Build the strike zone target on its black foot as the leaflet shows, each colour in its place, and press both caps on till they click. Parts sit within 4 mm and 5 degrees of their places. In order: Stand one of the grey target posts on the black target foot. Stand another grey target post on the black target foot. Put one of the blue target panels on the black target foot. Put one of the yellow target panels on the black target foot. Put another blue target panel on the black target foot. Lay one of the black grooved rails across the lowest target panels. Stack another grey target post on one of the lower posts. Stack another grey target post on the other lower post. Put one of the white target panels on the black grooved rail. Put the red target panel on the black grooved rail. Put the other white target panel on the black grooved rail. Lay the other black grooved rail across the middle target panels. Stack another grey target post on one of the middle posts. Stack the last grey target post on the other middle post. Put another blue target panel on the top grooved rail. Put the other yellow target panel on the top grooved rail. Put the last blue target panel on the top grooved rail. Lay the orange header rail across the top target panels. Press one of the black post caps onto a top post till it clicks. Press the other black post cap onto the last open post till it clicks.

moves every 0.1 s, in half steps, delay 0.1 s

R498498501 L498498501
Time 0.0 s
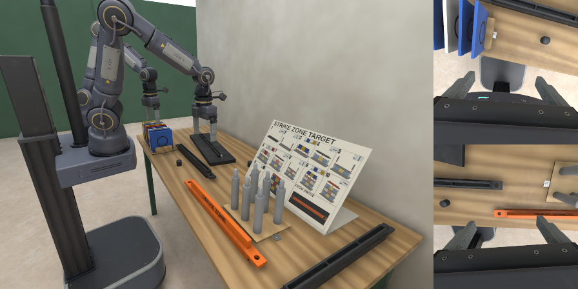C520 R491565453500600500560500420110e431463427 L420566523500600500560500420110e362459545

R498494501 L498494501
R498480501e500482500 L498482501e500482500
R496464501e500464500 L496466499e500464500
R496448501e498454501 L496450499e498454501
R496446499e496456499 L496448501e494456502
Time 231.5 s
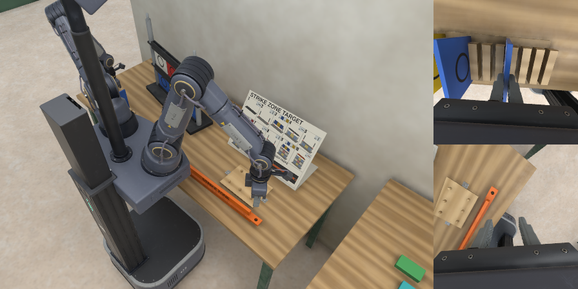C547 R533742411499600500491500400046e483625426 L362774597500600500571500429007e343645565

L516388512500488500500
L536384524500474500500
L554394536500462500500
L568404548500454498500
L572410552500448498500
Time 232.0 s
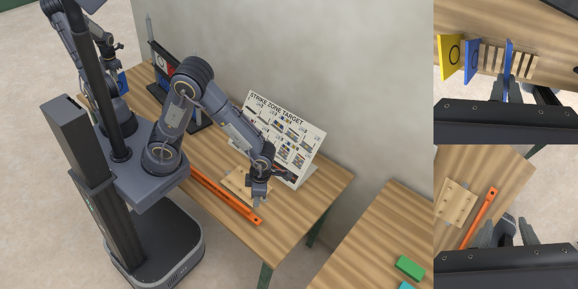C547 R533742411499600500491500400046e483625426 L369749602500600500582500443007e351633553

L574416552500446500500
L572418550500448500500
L572416552502448500500e510508522
L572416552502448500500
L570416552500448498500
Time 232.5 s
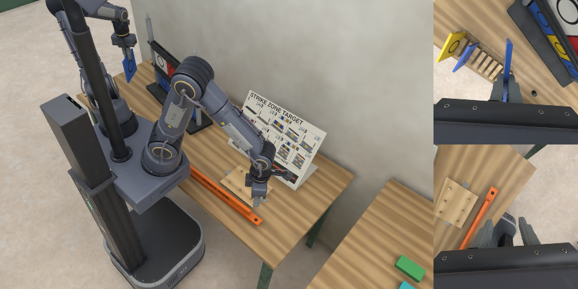C547 R533742411499600500491500400046e483625426 L388727616500600500599500486007e356631555

L572414552500446498500
L572416552500446500500
L572418550502448500500
L570420550502448500500
L566426546502452500500
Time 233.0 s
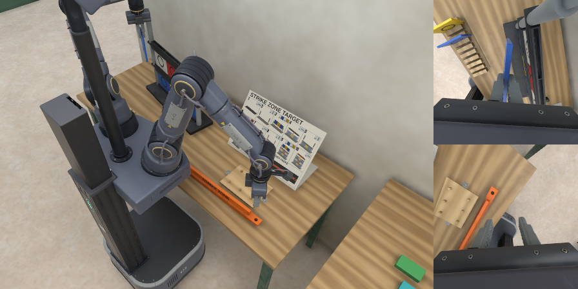C547 R533742411499600500491500400046e483625426 L407705630500600500594500534007e363636566

L548466534500464500500
L528506520500478498500
L510518508502490498500
hold
hold
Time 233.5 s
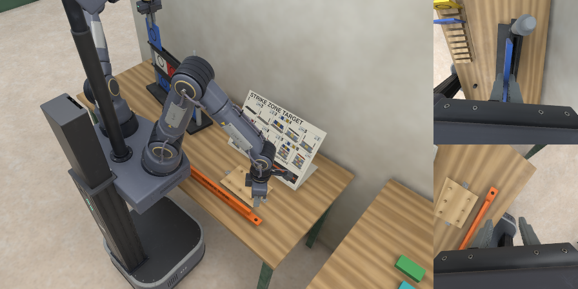C547 R533742411499600500491500400046e483625426 L419698638500600500581500559007e372641574

L498498500500500500500
L498498500
hold
hold
hold
hold
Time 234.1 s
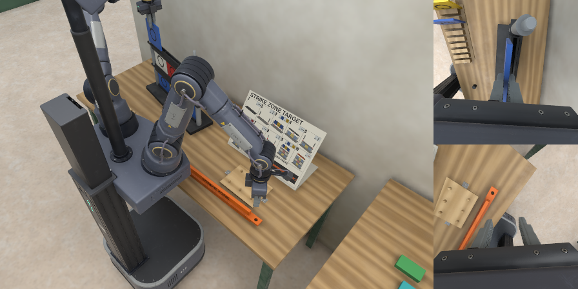C547 R533742411499600500491500400046e483625426 L419698638500600500581500559007e373641574

L498498498
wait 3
L502498502
L504498504
L506498504
L506498504
L506498504
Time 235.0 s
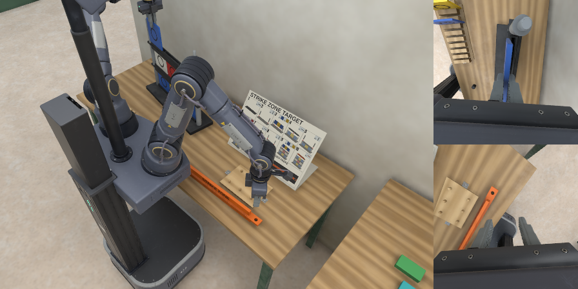C547 R533742411499600500491500400046e483625426 L420698639500600500581500559007e374642575

L506498504
L506498504
L506498506
L506498506
L504500504
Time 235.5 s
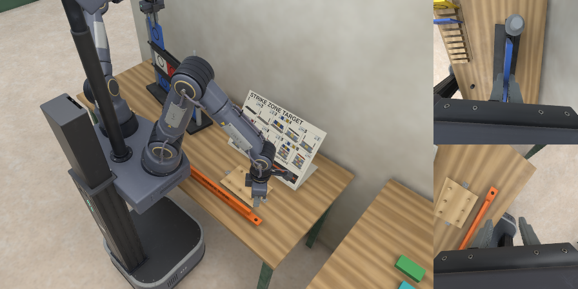C547 R533742411499600500491500400046e483625426 L422698641500600500581500559007e376643577

L500506500
L498510498
L498510498
L498508498
L498508498e494506506
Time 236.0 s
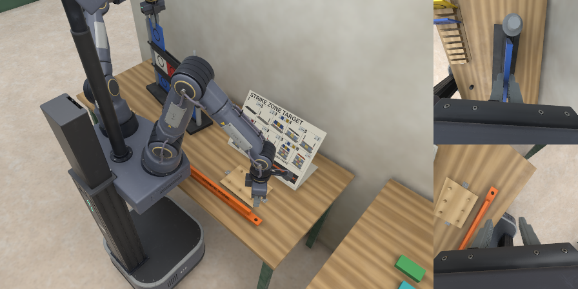C547 R533742411499600500491500400046e483625426 L422700641500600500581500559007e376644577

L498508498
L498510498
L498510498
L498510498
L498510498
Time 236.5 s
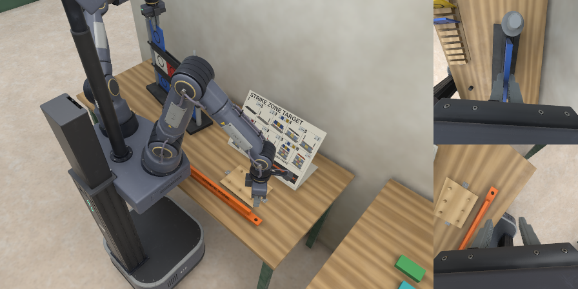C547 R533742411499600500491500400046e483625426 L422704641500600500581500559007e375645578

L498510498
L498508498
hold
L498498500
hold
